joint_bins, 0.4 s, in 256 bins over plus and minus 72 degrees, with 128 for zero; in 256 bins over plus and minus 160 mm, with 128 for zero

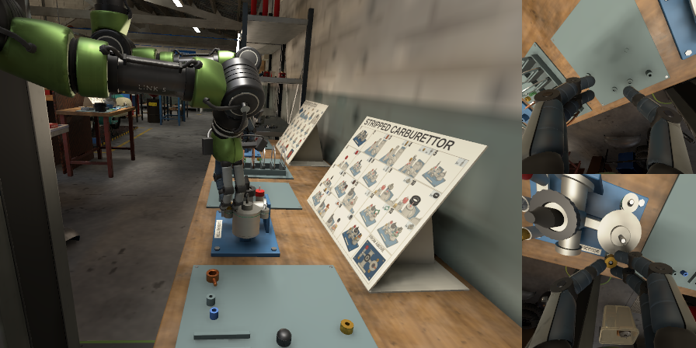R joints -18 -8 94 39 -88 82, 370 -55 97, 4 0 -100, 39 -92 1, 7, tips 0 -12 145, 12 16 146, -12 8 146. L joints 5 -8 104 20 -113 51, 397 238 145, 15 18 -97, -62 -75 -24, 40, tips 0 29 146, 12 -28 146, -12 -28 146. Torso joints 826. Base. Camera 388 -641 331, 8 96 -28, 100 -7 6

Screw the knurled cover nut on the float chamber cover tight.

128 126 130 129 137 137 0 128 136 123 128 122 124 128 124 126 128 128 128 128 128 128 81 128 128 128 128 128 128 128 128 128 128 128 128 128
